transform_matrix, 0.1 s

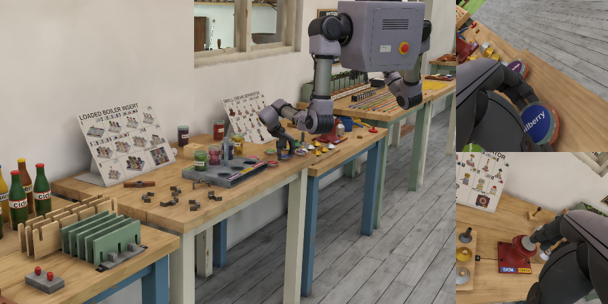R 496 -329 317, 6 0 -100, 100 0 6, 96, tips 15 -12 123, 26 105 124, 5 106 125, -16 106 122, -40 102 103. L 332 189 19, 0 0 -100, -27 96 0, 51, tips 15 -13 124, 23 -79 125, 5 -80 125, -11 -40 65, -27 -38 59. Base. Camera -1675 1444 709, 87 -42 -28, -43 -90 2
right matrix: 0.000 0.998 0.063 0.496 1.000 0.000 0.002 -0.329 0.002 0.063 -0.998 0.317; gripper: 0.096; thumb: 0.015 -0.012 0.123; index: 0.026 0.105 0.124; middle: 0.005 0.106 0.125; ring: -0.016 0.106 0.122; little: -0.040 0.102 0.103
left matrix: -0.964 -0.266 -0.003 0.332 -0.266 0.964 -0.001 0.189 0.003 0.000 -1.000 0.019; gripper: 0.051; thumb: 0.015 -0.013 0.124; index: 0.023 -0.079 0.125; middle: 0.005 -0.080 0.125; ring: -0.011 -0.040 0.065; little: -0.027 -0.038 0.059
base: 0.000 0.000 0.000

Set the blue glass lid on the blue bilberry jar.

left matrix: -0.966 -0.258 -0.002 0.333 -0.258 0.966 -0.001 0.194 0.002 0.000 -1.000 0.039; gripper: 0.035; thumb: 0.022 -0.074 0.095; index: 0.020 -0.046 0.115; middle: 0.005 -0.049 0.112; ring: -0.011 -0.040 0.063; little: -0.027 -0.038 0.056
